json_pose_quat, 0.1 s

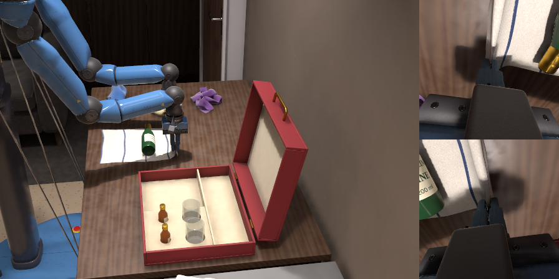R 543 -71 44, -1 0 -100, 100 -1 -1, 8. L 539 137 43, 0 1 -100, -100 1 1, 2. Base. Camera 431 -1816 1172, 12 84 -53, 99 -13 1
{"right": {"position": [0.543, -0.071, 0.044], "rotation": [0.002, -0.710, -0.704, 0.001], "gripper": 0.008}, "left": {"position": [0.539, 0.137, 0.043], "rotation": [0.000, -0.702, 0.712, 0.004], "gripper": 0.002}, "base": [0.000, 0.000, 0.000]}

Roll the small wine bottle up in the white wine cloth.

{"right": {"position": [0.537, -0.071, 0.051], "rotation": [-0.005, -0.710, -0.704, -0.005], "gripper": 0.006}, "left": {"position": [0.534, 0.136, 0.050], "rotation": [0.007, -0.702, 0.712, -0.003], "gripper": 0.000}}
